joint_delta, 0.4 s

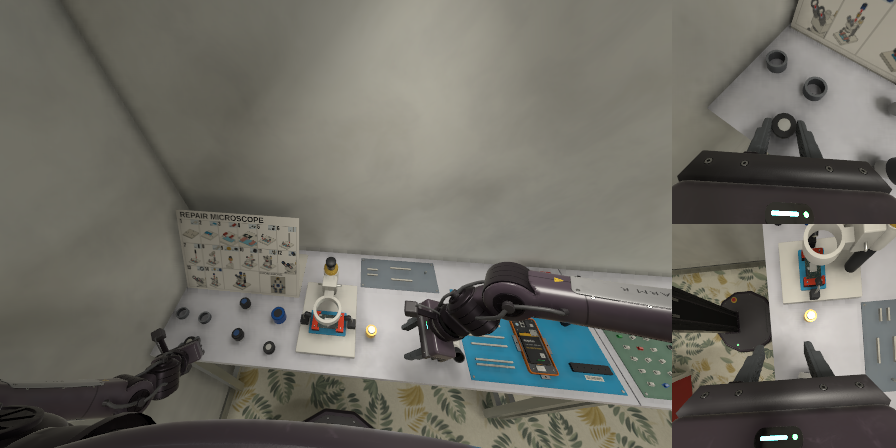R joints 88 61 -122 124 -44 -8 -126, 333 -151 213, 0 34 -94, 100 0 0, 56. L joints 22 70 -102 86 27 -35 -70, 327 485 20, 55 32 -77, 50 -86 0, 35. Torso joints 947. Base. Head 5 48. Camera 133 8 837, 67 6 -74, 9 -100 0

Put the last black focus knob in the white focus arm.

R448451515495561446547500 L527540552568387438579466 B500500500
